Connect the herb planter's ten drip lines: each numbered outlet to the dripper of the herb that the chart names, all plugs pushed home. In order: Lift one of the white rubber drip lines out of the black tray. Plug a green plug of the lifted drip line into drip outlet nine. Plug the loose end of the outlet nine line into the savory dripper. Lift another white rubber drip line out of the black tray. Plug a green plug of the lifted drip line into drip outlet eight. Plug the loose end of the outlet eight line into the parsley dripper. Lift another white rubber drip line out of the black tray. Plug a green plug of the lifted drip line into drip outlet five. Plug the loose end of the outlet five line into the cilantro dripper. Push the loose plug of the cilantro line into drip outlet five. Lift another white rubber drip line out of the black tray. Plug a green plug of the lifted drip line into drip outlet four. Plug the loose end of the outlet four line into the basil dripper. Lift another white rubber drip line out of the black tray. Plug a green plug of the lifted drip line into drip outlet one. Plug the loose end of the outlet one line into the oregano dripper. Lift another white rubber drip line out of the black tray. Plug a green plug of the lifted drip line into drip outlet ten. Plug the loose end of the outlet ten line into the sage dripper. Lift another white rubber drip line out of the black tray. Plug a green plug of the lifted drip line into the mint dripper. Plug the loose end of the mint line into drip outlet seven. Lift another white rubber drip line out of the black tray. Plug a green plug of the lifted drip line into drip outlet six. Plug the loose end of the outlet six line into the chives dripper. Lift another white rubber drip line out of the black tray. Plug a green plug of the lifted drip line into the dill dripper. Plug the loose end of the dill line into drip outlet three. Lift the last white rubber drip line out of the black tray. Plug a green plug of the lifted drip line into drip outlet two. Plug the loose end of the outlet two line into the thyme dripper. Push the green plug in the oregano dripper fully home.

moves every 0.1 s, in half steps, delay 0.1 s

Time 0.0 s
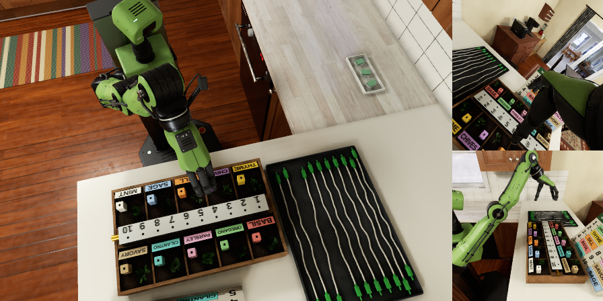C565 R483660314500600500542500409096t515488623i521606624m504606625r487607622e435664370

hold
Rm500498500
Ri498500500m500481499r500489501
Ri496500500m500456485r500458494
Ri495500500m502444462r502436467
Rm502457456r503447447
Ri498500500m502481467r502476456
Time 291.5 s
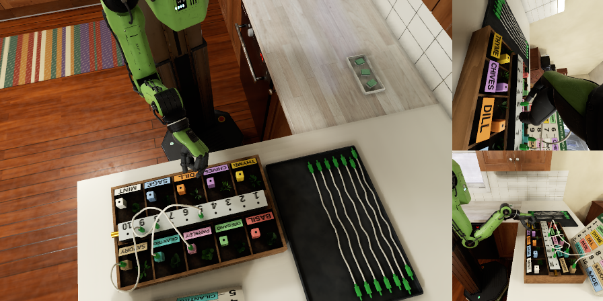C565 R470709335477576439590493457016t515525624i515569625m507543574r490541567e425713423

R492496516
hold
hold
hold
hold
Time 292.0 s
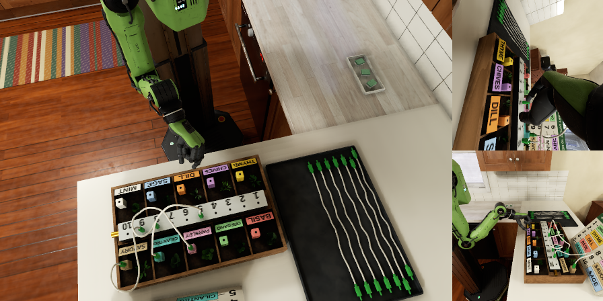C565 R468708338477576440590494457016t515525624i515569625m507543574r490541567e424713424

B500500503
B500500510
B500500522
B500500533
R504500500 B500500544
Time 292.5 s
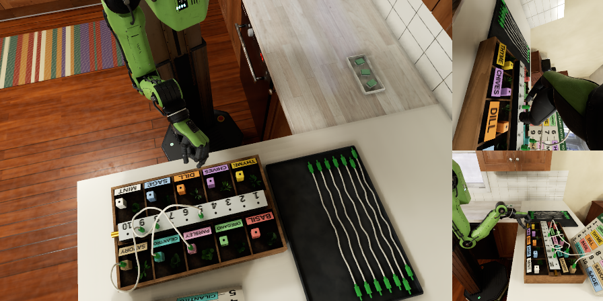C565 R475708339480576439592494462016t515525624i515569625m507543574r490541567e427713423

B500500553
B500500562
B500500569
B500500575
R502500502 B500500578
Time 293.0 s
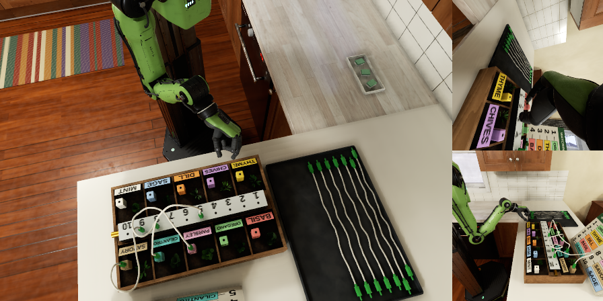C565 R505708347495577436599494485016t515525624i515569625m507543574r490541567e439713417

B500500580
B500500581
B500500581
B500500578
B500500573
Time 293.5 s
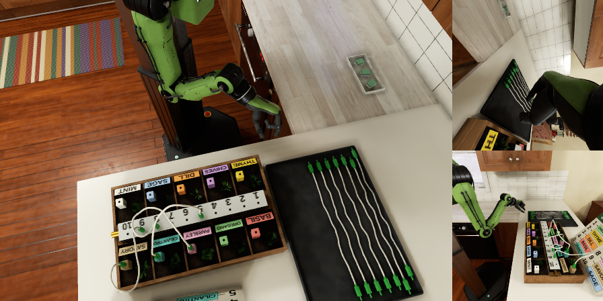C565 R538708367514577437599494514016t515525624i515569625m507543574r490541567e454713415

B500500568
B500500560
R500500500 B500500552
B500500542
B500500532
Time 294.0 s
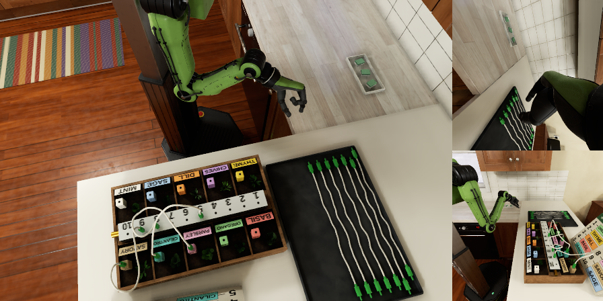C565 R558708386527577441594494534016t515525624i515569625m507543574r490541567e466713416

R498500500 B500500520
B500500509
R498500498
hold
R500500500
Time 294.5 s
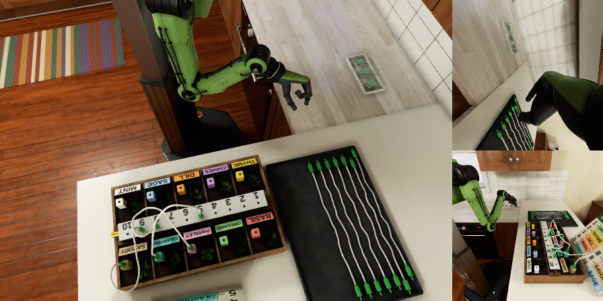C565 R560708390529576442592494538016t515525624i515569625m507543574r490541567e467713416

hold
hold
R511520476498504502500t500505500i500496500
R523542449496508504500
R530558429496512504500t500505500i500496500
R534564421498514502500t500503500i500496500
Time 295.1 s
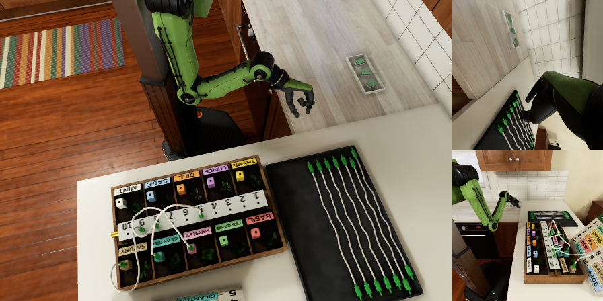C565 R564716381524576439594497533009t515530624i515565625m507543574r490541567e467712408

R532566421498514502500t500507498i501493498m500500499r500500499
R530566421498512502500t500501500i500498500m499500500
R530566417498514500500t500507498i501494498
R530562413500514498500t501514495i502487495m500500497r500500497
R526558415500514498500t500502500i500499500m500500501r500499500
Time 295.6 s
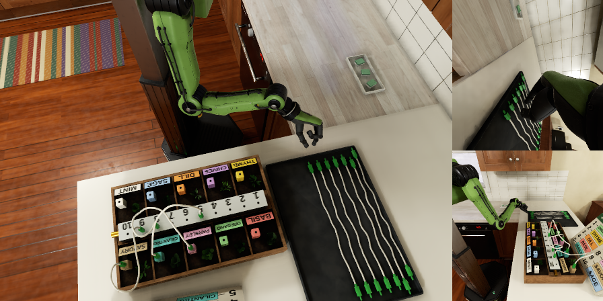C565 R572733359515576436598498521000t515538622i516556623m506543573r490541565e471709396

R522552425502512498500t501505498i501496499m500500498r500500499
R515546448502508498500t500493503i499508503m500500502r500500502
R507542470t500492502i499506502
R502526488500500498500
R500510498500500498500
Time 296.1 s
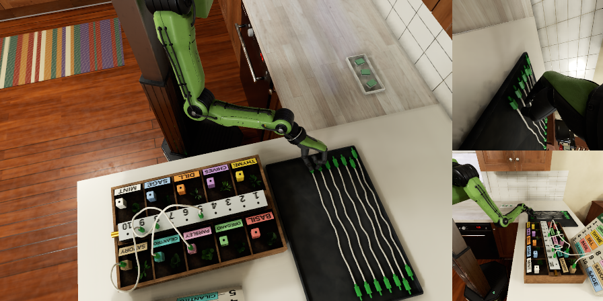C565 R575745346512576436599497514004t515533624i516561625m506543574r490540566e475707391

hold
hold
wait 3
R498512492
R498524486500502500500
R500528488
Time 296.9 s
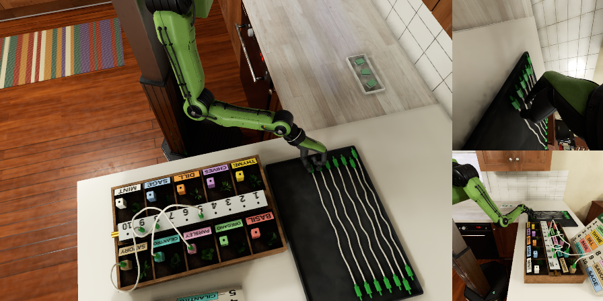C565 R574746345512576436599496514006t515532624i516561625m506543574r490540566e475706391

R500524496500500500500
R500514500
hold
hold
R500502500t502503500i500497500
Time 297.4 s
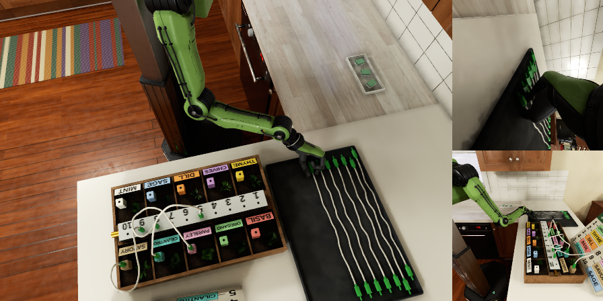C565 R575750344512576436599496514005t513532624i516561625m506543574r490540566e476706391

R498500502t501504500i500496500
hold
R500500500t501504500i500495500
R500500500t501503500i501495500
Rt501503500i501495500
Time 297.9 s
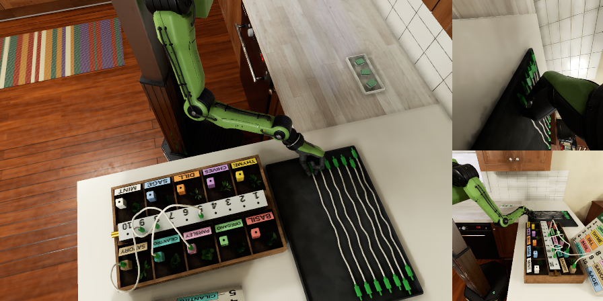C565 R574750344512576436599496514000t514536624i516557626m506543574r490540566e476706391

Rt501504500i501495500
Rt501503499i501495498
R500498500t501508498i501490497m500500498r500500498
R500480502t501513496i502485495m500500497r500500497
R498460508t501511497i502488496m500500497
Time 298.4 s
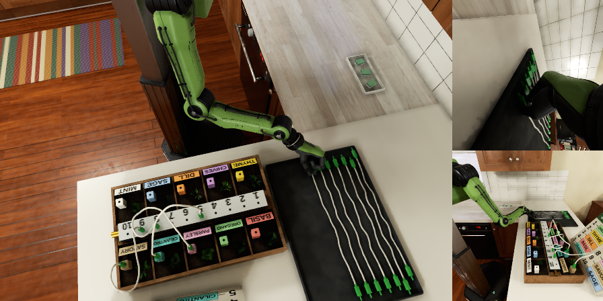C565 R574749345512576436599496514000t515538624i516555626m506543573r490540565e475706391

R485458530t501507498i502492497m500500497r500500497
R467470555504496500500i501493498m500500497r500500497
R456482569506494500500m500500497
R452490571506494502500t501508498i501491497m500500497r500501497
R452496571506494502500t501510497i502489496m500500497
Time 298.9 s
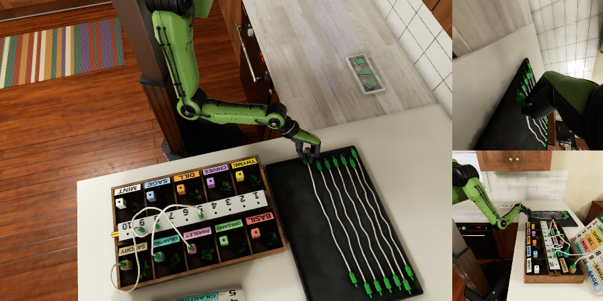C565 R567741356514578439599496517000t515537625i516554626m506544568r490540561e465709395

R452500571508494502500t501511497i502489496m500500497r500501498
R452504573508492500500t501512496i502487495m500500497r500501498
R452506573508492500500t501513496i502486495m500501498r500501498
R452510573508492500500m500501498r500501498
R452514571508492500500
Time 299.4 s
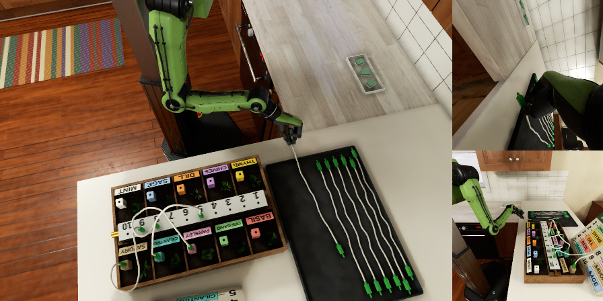C565 R555742376517582445597495523000t515538625i516554626m506544564r490542557e451711407

R454522569506492500500r500501499
R456530569506492498500
R457538565506492496500
R461544559504494496500
R467542549502496498500
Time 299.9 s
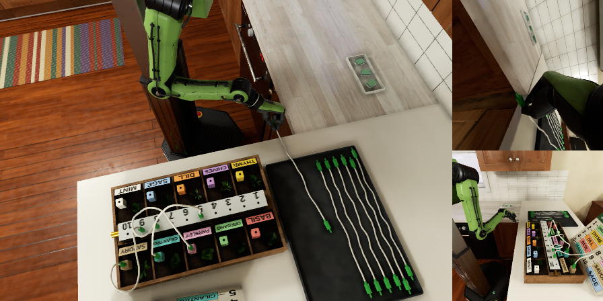C565 R543749393523584451595491529000t515538625i516554626m506545563r490543556e437710422

R475532539502496498500
R487518522
hold
hold
hold
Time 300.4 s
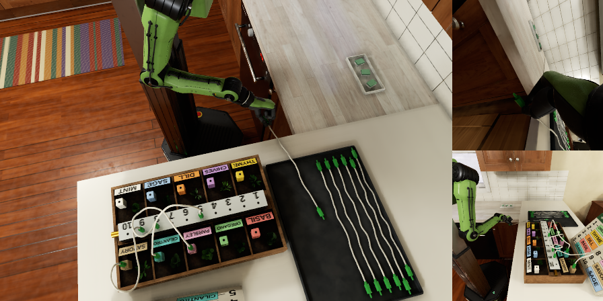C565 R539755400525584452594490531000t515539625i516554626m506545563r490543556e434709428

hold
hold
Rt501506497i501492497m500500502r500499502
Rt501495499i500504499m500497504r500497506
Rt500488500i499515500m500499509r500498506
Rt500487500i499515499m500500508r500499506
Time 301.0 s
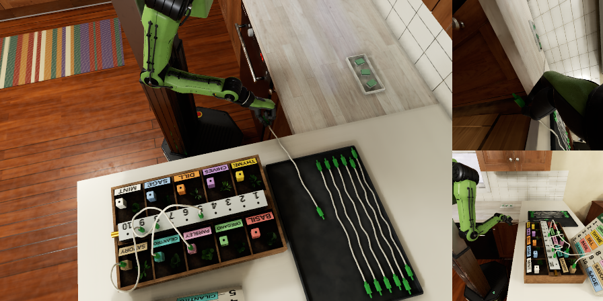C565 R539755400525584452594490531000t515535624i516558625m506542568r490541561e434709428

Rm500501506r500499505
Rt500496500i499503499
Rm500500502
Rm500500501
hold
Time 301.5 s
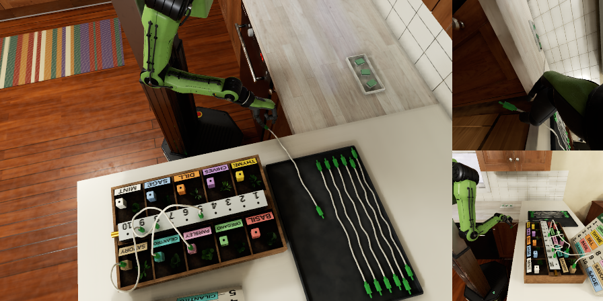C565 R539755400525584452594490531016t515525624i515569625m506543574r490540566e434709428

R500502500
R508510500506504508500
R516520498512508518500
R524524495517512526500
R524524493519514528500
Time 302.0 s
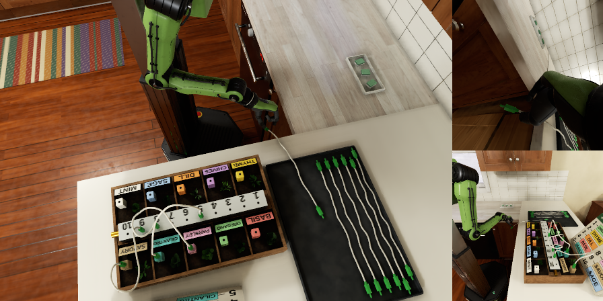C565 R541759400513590458597498526016t515525624i515569625m506543574r490540566e441711426

R522516496519514530500
R518512498517514530500
R516504498515514528500
R514500498513514524500
R512498500510512518500
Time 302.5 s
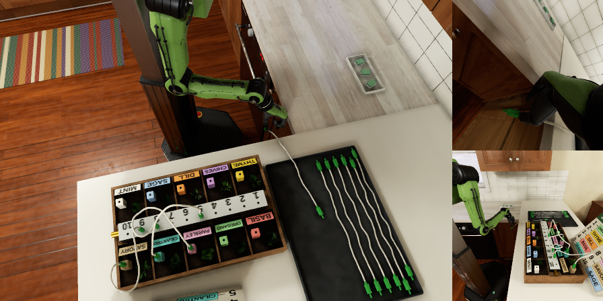C565 R545762399485595472597519514016t515525624i515569625m506543574r490540566e458714422

R508498500506508514500
hold
R500498500
R500498500500500500500
R500498500
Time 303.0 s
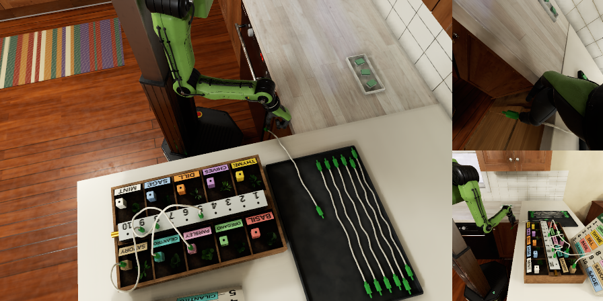C565 R546761399479595476596525512016t515525624i515569625m506543574r490540566e463714421

hold
hold
hold
R486502504502504504500
R474506509504508508500
R474512507504508508500
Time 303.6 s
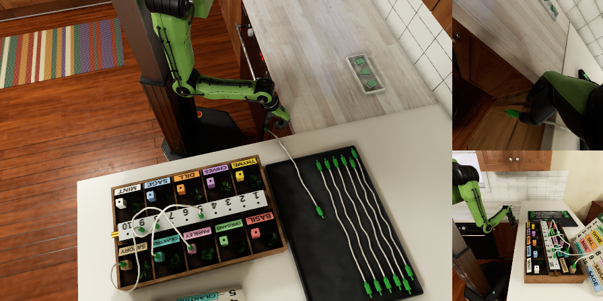C565 R543762400476594478596527510016t515525624i515569625m506543574r490540566e461714421

R480520502502506506500
R486522498
R490522496
hold
hold
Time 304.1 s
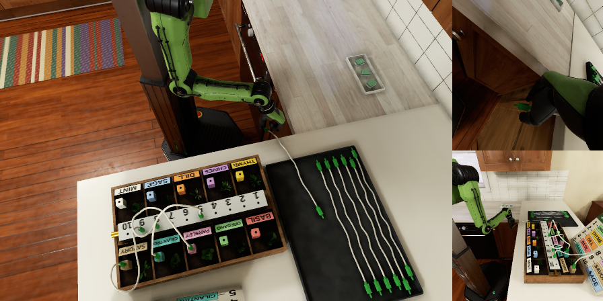C565 R539766400473594479595529507016t515525624i515569625m506543574r490540566e459714421

R500500500
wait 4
Rt500505500i500497500
R500500498
Ri500497500
Rt500504500i500496500
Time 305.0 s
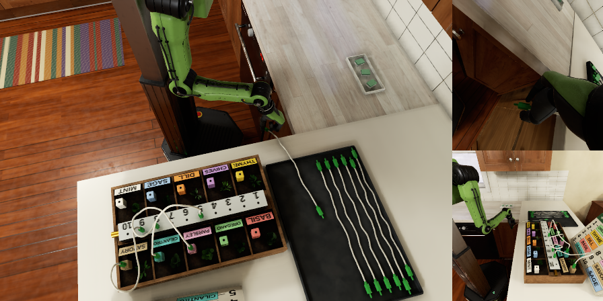C565 R539767400473594479595529507010t515530624i515566625m506543574r490540566e459714421

Rt500503500
Rt500503500i501496500
Rt500504500i501496500
Rt500504500
Rt500504500i500496500
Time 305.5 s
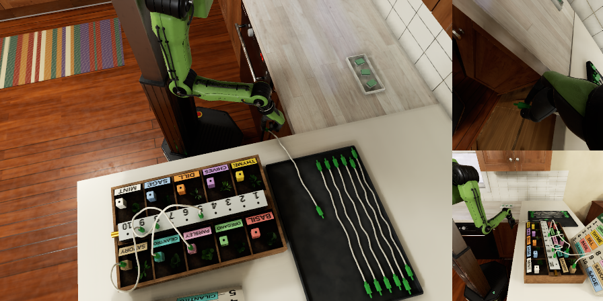C565 R539766400473594479595529507003t515534624i516561625m506543574r490540566e459714421

R502496500t500501500i499500500
R504472500t500505498i500495498m500500499
R508444500500500500500t501512496i502489496m500500497r500500497
R508416498t502518493i503483493
R506402498498500498500t502517494i503484494m500500497r500500497
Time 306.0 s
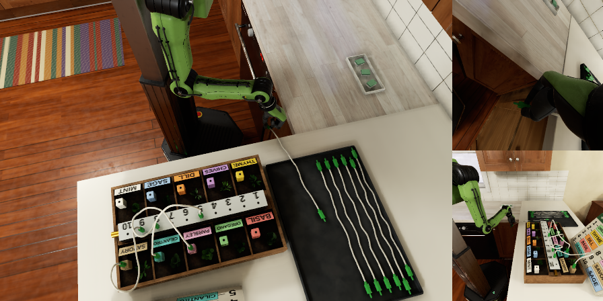C565 R541756399473594479595529507000t515536624i516559625m507544572r490540564e461714420

R508396496496500490500m500500497r500500497
R510402494494498482500m500500497
R518422492491498472500i502484494m500500497r500500497
R524446491489496466500m500500497r500501497
R526460491489496464500
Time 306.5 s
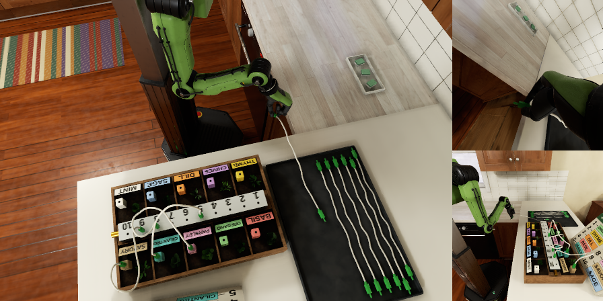C565 R545734398492596472599511508000t515537624i516559625m507544568r490540559e461714419

R526466491489496464500m500500497r500501497
R526464493489496464500
R522460496489494462500m500500497r500501498
R520454496489494462500
R518450496489496462500
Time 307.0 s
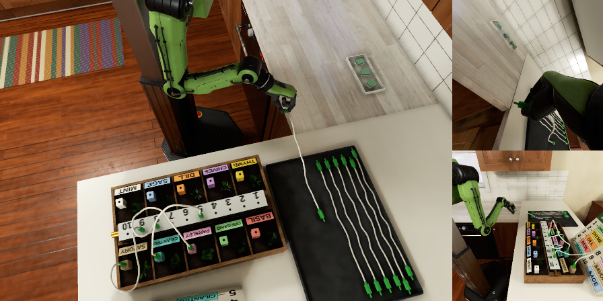C565 R553723396524590463597479512000t515537624i516559625m507544564r490542556e452713419

R518444498489496462500m500501499r500501499
R518442500489496462500
R516440500491496462500
R514438500491496462500
R512434502491496462500
